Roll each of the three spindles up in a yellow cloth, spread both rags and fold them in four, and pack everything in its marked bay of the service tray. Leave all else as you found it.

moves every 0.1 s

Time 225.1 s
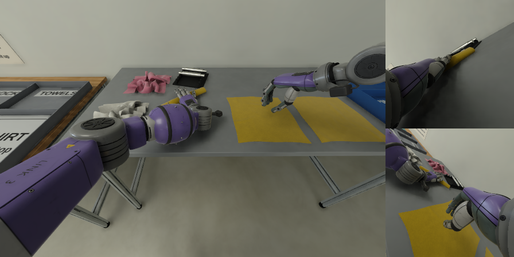C546 R562570342490599514443483580018t515530624i521564625m504563625r487564622e619535253 L493606384486584552536553424029t557396574i527357597m504346602r483355598e451559294 E500546

L499501501t499501502
L499495501i500499500
L498487501t499500501e495490503
L496478500498501500500e488484505
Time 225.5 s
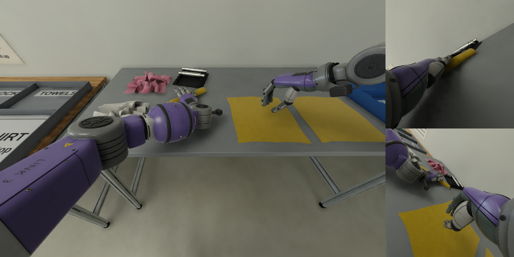C546 R562570342490599514443483580018t515530624i521564625m504563625r487564622e619535253 L492604384486584552536553423030t556397576i527356596m504346602r482355597e450558295 E500546

L493473498496504500500t500499499
L487472496494506500500
L482472496492508500500
L481474495491509500500t499499500
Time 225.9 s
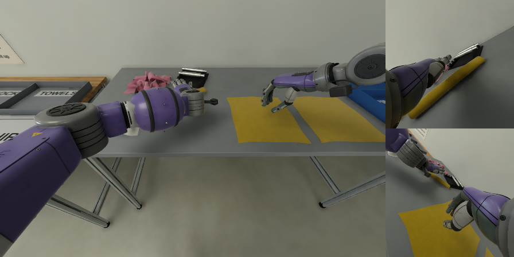C546 R562570342490599514443483580018t515530624i521564625m504563625r487564622e619535253 L489594383489587547531548418030t556396575i527356597m504346602r482355597e438551296 E500546

L480473496490509500500t501500500
L481473495490509500500e471478497
L481473495491509500500e473477496
L480473495491509500500t499500500e474478494
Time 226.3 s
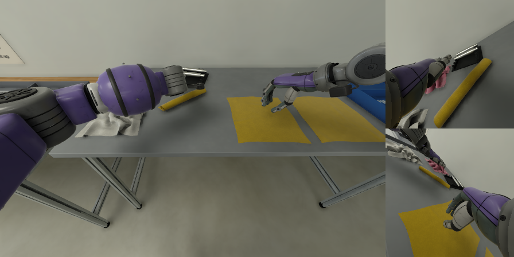C546 R562570342490599514443483580018t515530624i521564625m504563625r487564622e619535253 L481583380494593536519536409030t556396575i527356597m504346602r482355597e425542295 E500546

L480474495490509500500e478481494
L481474496490509499500e481481494
L482474496491508499500e484483494
L484478496493507500500e486485494
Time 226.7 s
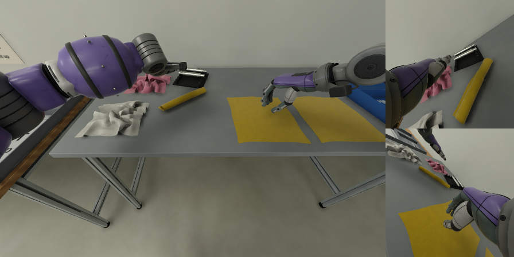C546 R562570342490599514443483580018t515530624i521564625m504563625r487564622e619535253 L472571377499598522505522403030t555396575i527356597m504346602r482355597e417534292 E500546

L488485497495505500500
L494493499497503500500
hold
hold
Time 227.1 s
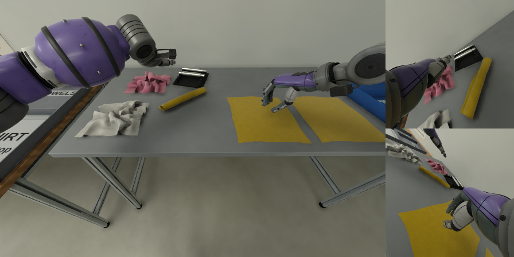C546 R562570342490599514443483580018t515530624i521564625m504563625r487564622e619535253 L469566376500598517500517402030t555396575i527356597m504346602r482355597e414531291 E500546

hold
L504505499502498500500
L509510498503496500500
L515516496505493500500
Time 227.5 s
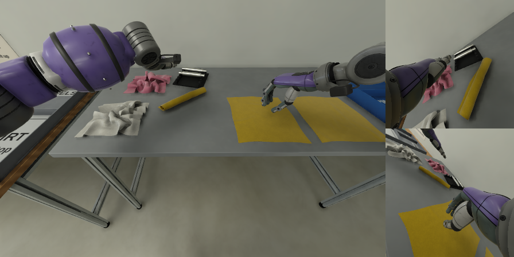C546 R562570342490599514443483580018t515530624i521564625m504563625r487564622e619535253 L471569376499598520504520402030t555396575i527356597m504346602r482355597e415532291 E500546

L518519495507492500500
L521523495508491501500
L521523495508491501500
L520522495508491500500
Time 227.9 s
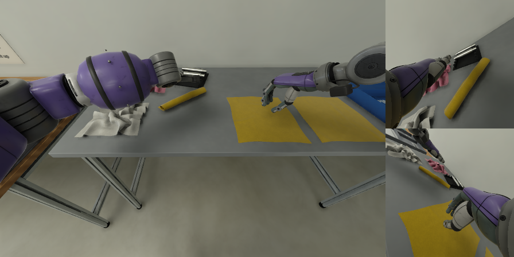C546 R562570342490599514443483580018t515530624i521564625m504563625r487564622e619535253 L478577374496595530515530406030t555396575i527356597m504346602r482355597e421539294 E500546

L521522495508491500500e521514505
L521522495508491500500
L521522495508491501500
L520523495508491501500
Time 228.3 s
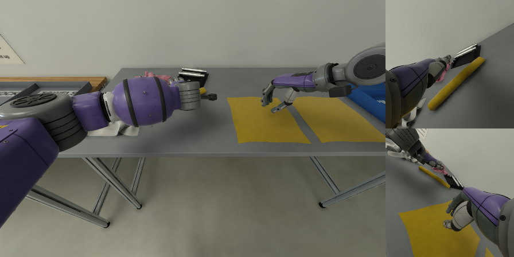C546 R562570342490599514443483580018t515530624i521564625m504563625r487564622e618535253 L488587373490591541529542414030t555396575i527356597m504346602r482355597e431546296 E500546

L520522496508492500500
L521523495508491500500
L519523495507491501500
L514525496506494501500e526514498
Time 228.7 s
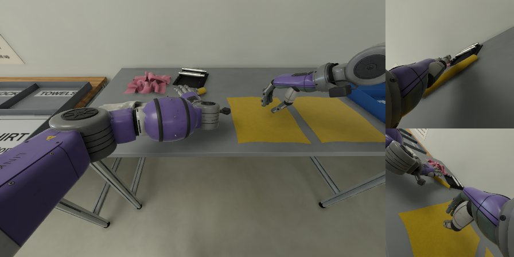C546 R562570342490599514443483580018t515530624i521564625m504563625r487564622e618535253 L496597371484586549539551423030t555396575i527356597m504346602r482355597e444554296 E500546

L509527498504497500500
L504523500
L501517500
L500509500
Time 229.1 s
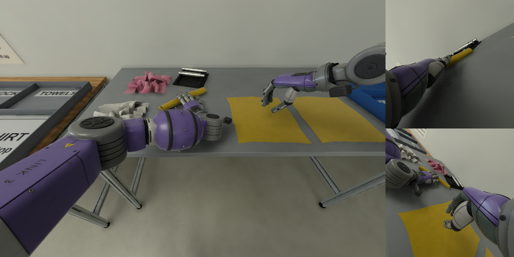C546 R562570342490599514443483580018t515530624i521564625m504563625r487564622e619535253 L498605371483584551540553425030t555396575i527356597m504346602r482354596e450559295 E500546

L500504499
Lr500503503
hold
Lm500501501r500504504
L498501503r500504505
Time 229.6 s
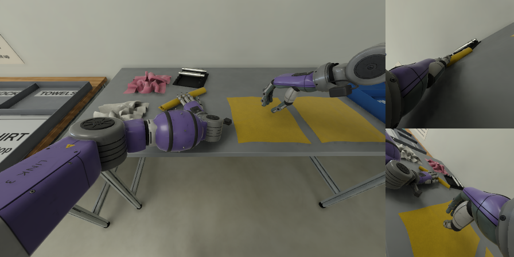C546 R562570342490599514443483580018t515530624i521564625m504563625r487564622e619535253 L498605371483584552540554425030t555396575i527356597m504346601r482353595e450559294 E500546

L496501506i500500499
L493501509m500501501r500505506
L491502511i500501500
L490502512
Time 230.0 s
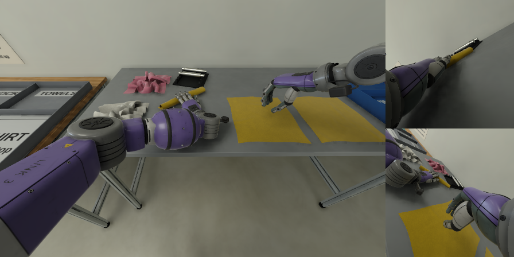C546 R562570342490599514443483580018t515530624i521564625m504563625r487564622e619535253 L495605374483584552540554426030t555396575i527356595m504347602r482355597e449559295 E500546

L490502513r501504505
L490502513i500501501m500499500
L491502512i500501501
L492502510i500500501
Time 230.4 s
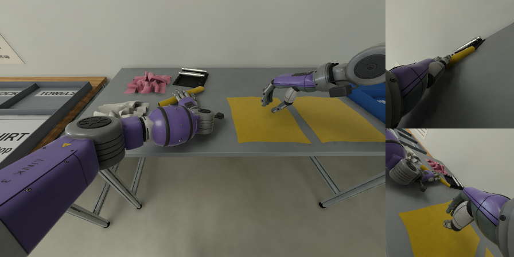C546 R562570342490599514443483580018t515530624i521564625m504563625r487564622e619535253 L491605379483584552540554426030t555396575i527357596m504346602r482355597e449559295 E500546

L493502508
L496502505
L499502502m500501500
Lm500501500
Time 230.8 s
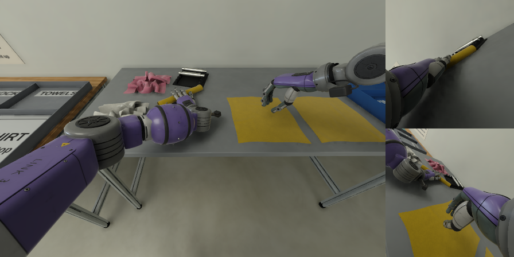C546 R562570342490599514443483580018t515530624i521564625m504563625r487564622e619535253 L490605381483584552540554426030t555396575i527356597m504346602r482356598e448558295 E500546

Lm500501499
Lm500501499
L500502500m500501498r500502501
L500495500e498493503
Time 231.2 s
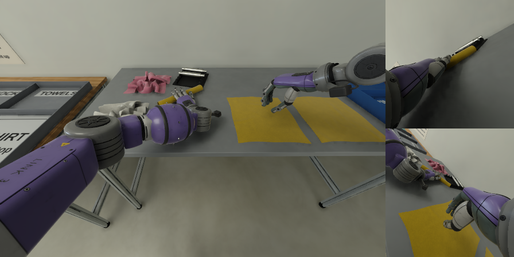C546 R562570342490599514443483580018t515530624i521564625m504563625r487564622e619535253 L490605381483584552540554426029t555396575i527357597m504347603r483357600e448558295 E500546

L499486500m500500496r500501500
L495476498497503500500m500499500r500499499
L490472495495506500500m500501503r500498498
L484472493493508500500r500498498
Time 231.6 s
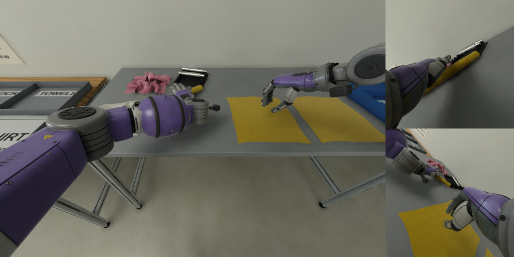C546 R562570342490599514443483580018t515530624i521564625m504563625r487564622e618535253 L488597380485586549536551422029t555396575i527357597m504347602r482357599e441553296 E500546

L481474490492510500500m500499500r500498498
L479474490491512500500m500498499e458477495
L478474490491512500500m500499499e460475493
L479475490491512500500
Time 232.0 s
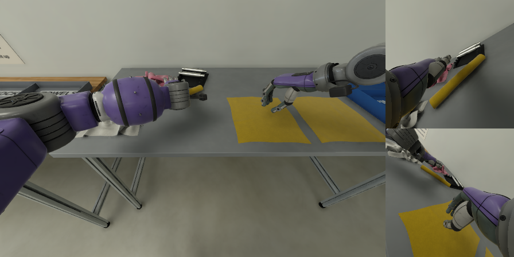C546 R562570342490599514443483580018t515530624i521564625m504563625r487564622e619535253 L480586375492591540523541412030t555396575i527357597m504346602r482355597e425544294 E500546

L479475490490512500500m500500499
L480475490490512500500m500500499
L480474490491512500500
L479474490491512500500
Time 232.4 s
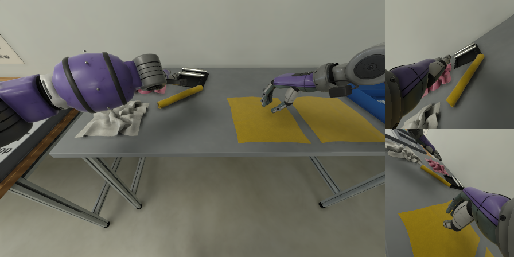C546 R562570342490599514443483580018t515530624i521564625m504563625r487564622e619535253 L472577371498595530508530405029t555396575i527357597m504347602r482355597e411536289 E500546

L479475490491511500500
L484481492493509500500
L489486495495507500500e490487493
L494492497
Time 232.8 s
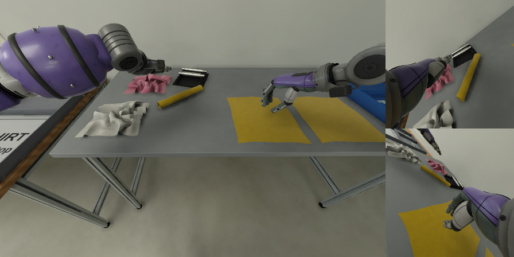C546 R562570342490599514443483580018t515530624i521564625m504563625r487564622e619535253 L465568367501598519493519402029t555396575i527357597m504347602r482355597e404530285 E500546

hold
L500500500499500500500
hold
hold
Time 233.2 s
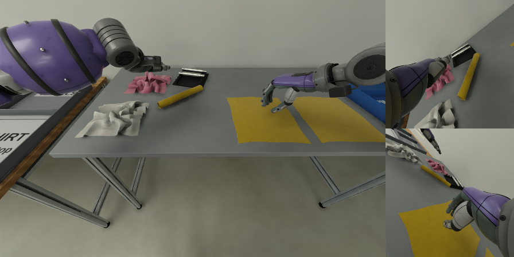C546 R562570342490599514443483580018t515530624i521564625m504563625r487564622e619535253 L464567366501598517492517402029t555396575i527357597m504347602r482355597e404529284 E500546

hold
Lt511508504i499505505m500502503r500500501
Lt523532520i497514514m500513511r501506506
Lt514562538i496524520m500524518r503516514
Lt480585545i496531521m500537519r504524518
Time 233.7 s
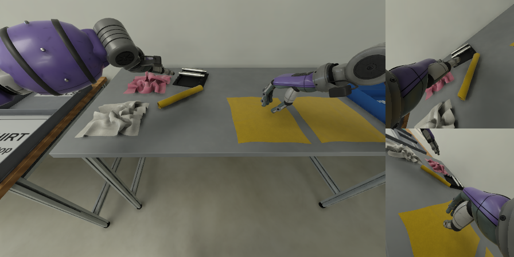C546 R562570342490599514443483580018t515530624i521564625m504563625r487564622e619535253 L464567366501598517492517402045t576425593i524370610m504360613r484362604e404529284 E500546

Lt441586530i497523513m500533512r503526515
Lt446556512i498514506m500522505
Lt467530499r501514506
Lt489511498
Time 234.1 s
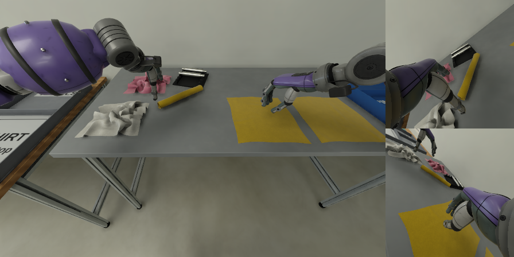C546 R562570342490599514443483580018t515530624i521564625m504563625r487564622e619535253 L464567366501598517492517402096t522505625i521396625m504392625r487387619e404529284 E500546

Lt495504499 B501500500
B507500500
B518500500
B531500499
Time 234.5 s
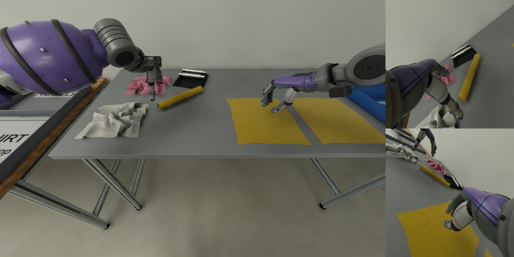C545 R562570342490598514443483580018t515530624i521564625m504563625r487564622e619535254 L464566367501598518492518402096t515512623i521398625m504394625r487393622e404529285 E500546

B543500499
B553500499
B560500499
B564500499
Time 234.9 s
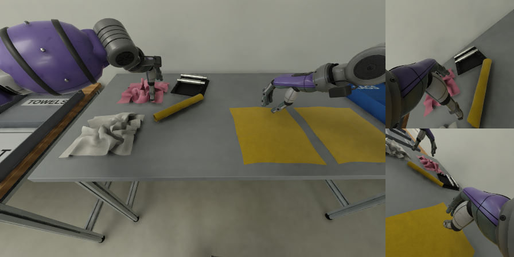C546 R562570342490599514443483580018t515530624i521564625m504563625r487564622e619535253 L464567366501598517492517402096t515512623i521398625m504394625r487393622e404529285 E500546

B565500499
B565500499
B561500499
B553500499
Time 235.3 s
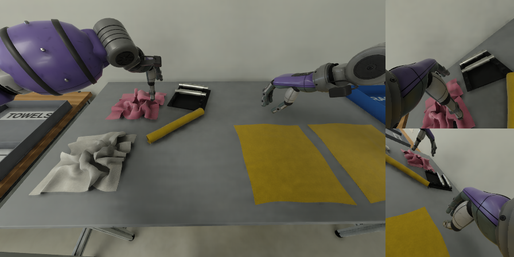C546 R562570342490599514443483580018t515530624i521564625m504563625r487564622e619535255 L464567366501598517492517402096t515512623i521398625m504394625r487393622e404529287 E500546

B544500499
B533500499
B522500499
hold
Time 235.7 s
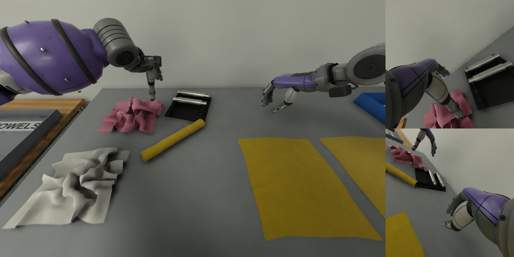C546 R562571342490599514443483580018t515530624i521564625m504563625r487564622e619535252 L464567366501599517492517402096t515512623i521398625m504394625r487393622e404529284 E500546

hold
hold
hold
hold
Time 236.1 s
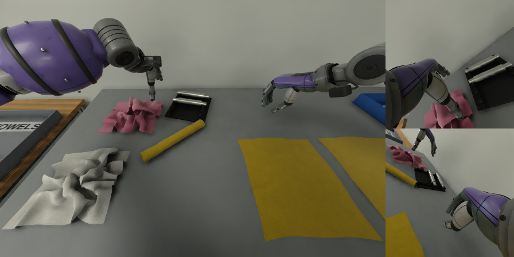C546 R562570342490599514443483580018t515530624i521564625m504563625r487564622e619535253 L464566366501598517492517402096t515512623i521398625m504394625r487393622e404529285 E500546

hold
hold
hold
L504501501t500493501i500503500m500507500r500506500
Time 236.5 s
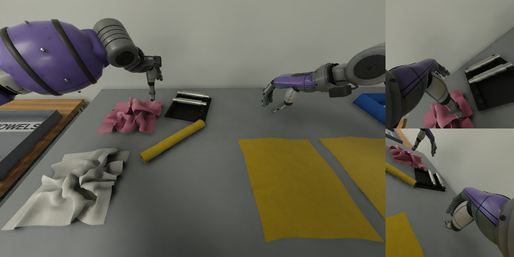C546 R562570342490599514443483580018t515530624i521564625m504563625r487564622e619535253 L464567366501598517492517402096t515512623i521398625m504394625r487393622e404529284 E500546

L508503502500501500500t500487501i500509500m500512500r500511500
L512504502500502500500t500486501m500513500r500511500
L515505503499503500500i501505499m499513501r500511500
L517505503499503500500i501507499m499513501r500511500
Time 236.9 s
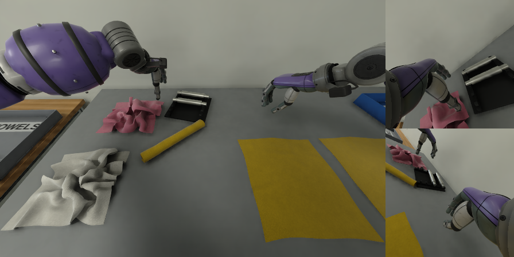C546 R562570342490599514443483580018t515530624i521564625m504563625r487564622e619535253 L469568367502599517489517402073t515496626i521408626m504408625r487406622e407530287 E500546

L518505503500503500500t500497498i500510499m500512500r500511500
L517505503500502500500t500492500i500510500m500512500r500511500
L517506503500502500500t500489500i500511500m500505500r500512500
L517506503499503500500t500489500i500505500m500505500r500505500
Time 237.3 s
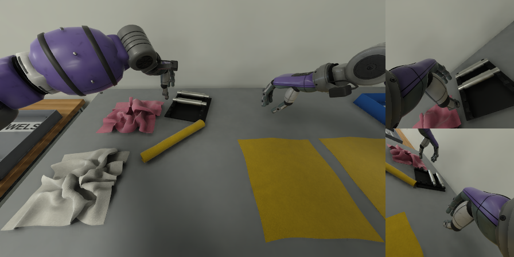C546 R562570342490599514443483580018t515530624i521564625m504563625r487564622e619535253 L476570369502599516486516402053t515490625i521420626m504423626r487420622e412531290 E500546

L517506503499503500500t500491500i500505500m500503500r500505500
L517505503500503500500t500498500i500503500e512499506
L518505503500503500500t501488498i500510499m500506499
L517505504500503500500t500500499i500501500m500501500
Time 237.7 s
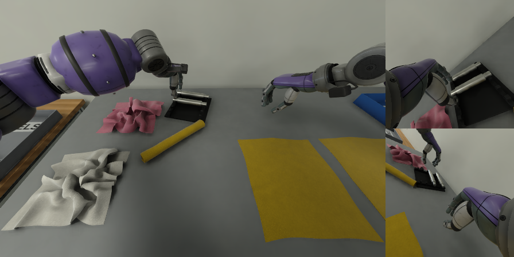C546 R562571342490599514443483580018t515530624i521564625m504563625r487564622e619535253 L483573370503599515481515403039t515481624i521427625m504426625r487425622e417532292 E500546

L517506503t499500500i500499500m500499500
L516506503500502500500t499504501
L516506503499503500500
L516507503499503500500
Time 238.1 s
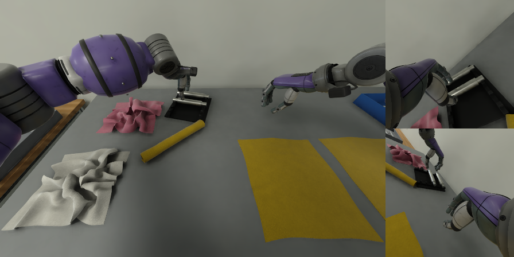C546 R562571342490599514443483580018t515530624i521564625m504563625r487564622e619535253 L490575371503599514478515403040t515481624i521426625m504426625r487425622e423533295 E500546

L514507503500502500500
L509508502
L504508502
L501505501
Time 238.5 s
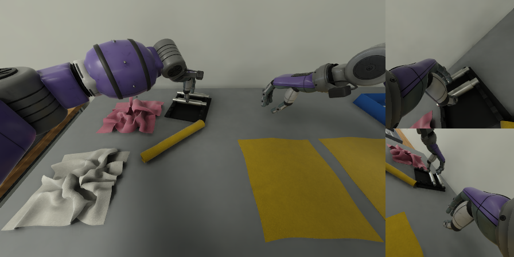C546 R562571342490599514443483580018t515530624i521564625m504563625r487564622e618535253 L495579372503599514476514404040t515481624i521426625m504425625r487425622e427535296 E500546

hold
hold
hold
L500506501
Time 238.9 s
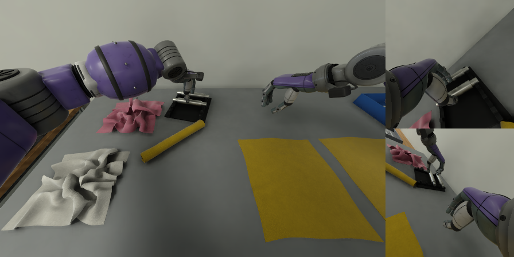C546 R562571342490599514443483580018t515530624i521564625m504563625r487564622e619535253 L495579372504599514476514404040t515481624i521426625m504425625r487425622e427535296 E500546

L500511502
L500514502
L500513502
L501514501e501503500
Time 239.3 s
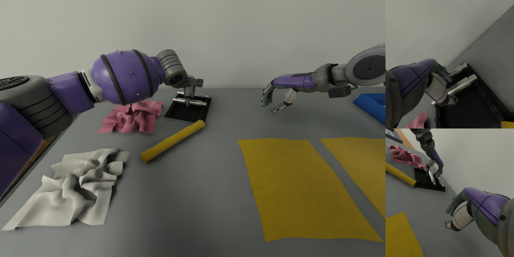C546 R562571342490599514443483580018t515530624i521564625m504563625r487564622e619535253 L495584373504599514476514404040t515481624i521426625m504425625r487425622e427538296 E500546

L501513501
L501508501
hold
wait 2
Lt500494500i500505500m500505500r500506500
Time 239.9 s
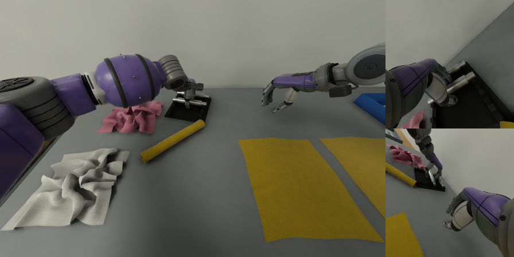C546 R562570342490599514443483580018t515530624i521564625m504563625r487564622e619535253 L495588373504599514476514404040t515481624i521426625m504425625r487425622e428539296 E500546

hold
Lt500494500i500505500m500505500r500506500
Lt500495500i500505500m500505500r500506500
Lt500496500i500505500m500505500r500506500
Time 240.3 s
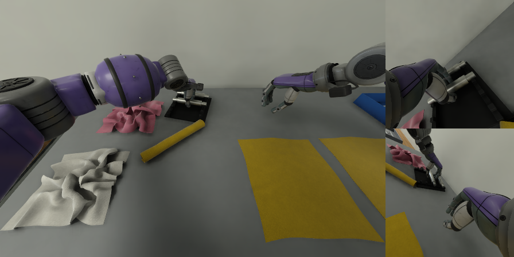C546 R562570342490599514443483580018t515530624i521564625m504563625r487564622e619535253 L495588373504599514476514404027t515474625i521432625m504432625r487433622e428539296 E500546

Lt500495500i500505500m500505500r500506500
Lt500495500i500505500m500505500r500501499
Lt500498500i500501500m500501500r500503499
Lt501488496i500506498m500503498r501504499
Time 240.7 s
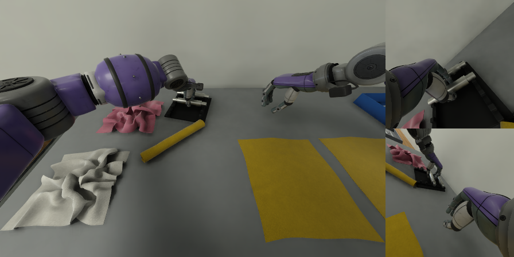C546 R562570342490599514443483580018t515530624i521564625m504563625r487564622e619535253 L495587374504599514476514404022t515472625i521435626m504435626r487435622e428539296 E500546

Lt502478492i499511496m500506497r501504499
Lt503471488i499515494m501508496r501505498
Lt503473490r500506498
Lt503472490i499516495m501509497r500505498
L500500500500500500500
hold
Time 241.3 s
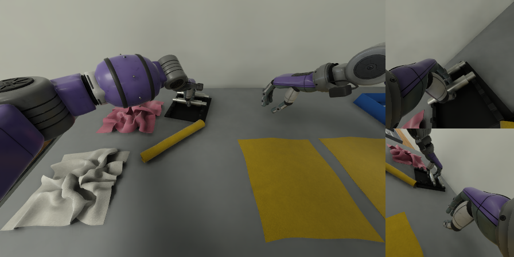C546 R562570342490599514443483580018t515530624i521564625m504563625r487564622e619535253 L495588373504599514475514404019t515470624i521436625m505436625r487436622e428539296 E500546

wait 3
L499498500
L499496500
L500492500
L500488500
L500487500
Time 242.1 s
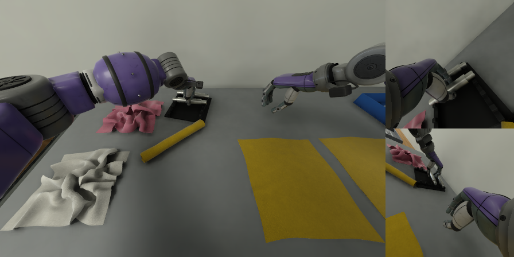C546 R562570342490599514443483580018t515530624i521564625m504563625r487564622e619535253 L495586373504599513476514404019t515470624i520436625m505436625r487436621e428538296 E500546

L500488500r501503499
L501488500
L500490500
hold
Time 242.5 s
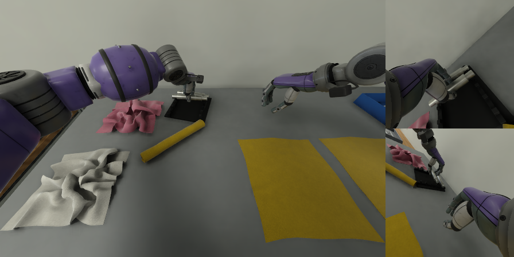C546 R562570342490599514443483580018t515530624i521564625m504563625r487564622e619535253 L495581374503599514476514404019t516470624i520436625m505436625r488437621e428536296 E500546

L500498499t501472489i500517494r500501500
hold
hold
R497499502500501500500t500497500i500503500m500504500r500504500 L498494498
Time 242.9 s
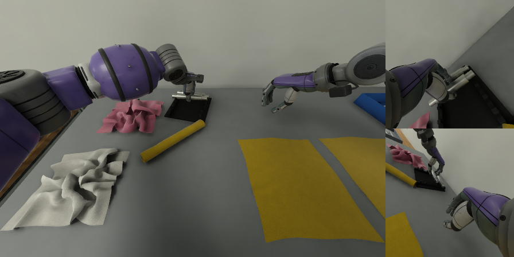C546 R562570342490599514443483580018t515530624i521564625m504563625r487564622e619535253 L495581373503599514476514404019t516470624i521436625m505436625r488437621e428536296 E500546

R493498505500503500500t500491500i500509500m500509500r500509500 L496488495
R487497508500505500500t500490500i500510500m500510500r500511500 L492484492
R483497510500507500500 L488483489
R481498513500508500500 L485485488499499500500
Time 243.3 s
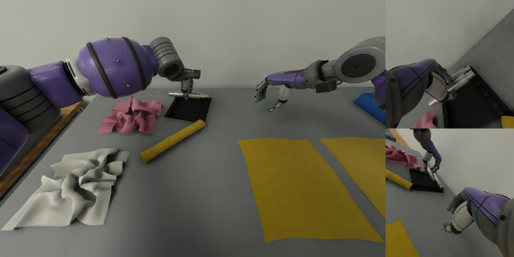C546 R557569345491599514449483584037t515521624i521573625m504573625r487574622e616535257 L492576370504599514476514404019t516470624i521436625m505436625r488437621e423534295 E500546

R480499515500509500500 L483489488498497500500
R479499516500510500500 L482494488498497501500
R478499517500511500500 L481497487498497501500e484494493
R478500516500510500500 L481498487498497500500t500472489e482495491
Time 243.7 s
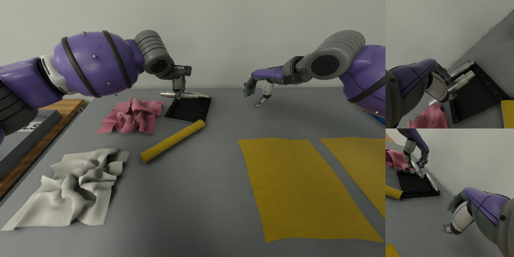C546 R550569351493599515459484590039t515520624i521574625m504574625r487575622e611536267 L485574366502599512479512403019t516470624i521436625m505436625r488437621e416532292 E500546

R478500517500510499500 L480497487498497500500e481497490
R478499517500510499500 L480497487498496500500e482498490
R478500517500510500500 L480498487498496501500e482498489
R478500516500510500500 L480498487498497501500e483498489
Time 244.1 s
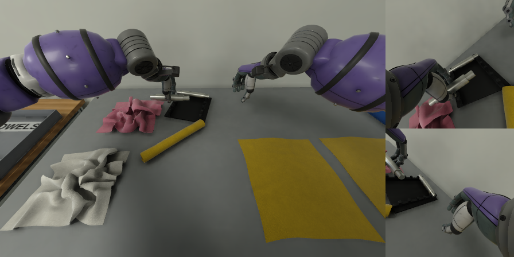C546 R540569359496599515475484596039t515520624i521574625m504574625r487575622e602536277 L476573359502600509485510402019t515470624i521436625m505436625r488437621e409531288 E500546

R478500517499510500500 L480498487498497501500e485498490
R477500517499510500500 L480498487498497500500e483498488
R478499517500510499500 L481498487498497500500e484498488
R478500516500510499500 L481498487498496500500e485498488
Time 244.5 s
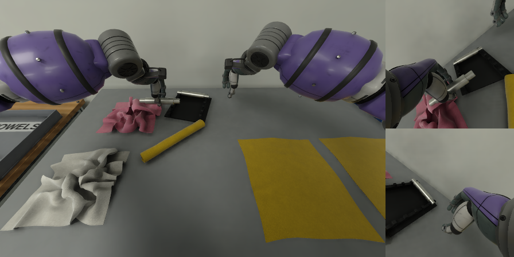C546 R530569366498599514489486598039t515520624i521574625m504574625r487575622e591535286 L467573354501600507489507401019t515470624i521436625m505436626r488436621e402530283 E500546

R478501516500510500500 L482498488498496501500e488498490
R478503515500508500500 L483498490498497501500e487498489
R477505515500507500500 L484498490e488498489
R477506514501507500500 L486498490499498500500
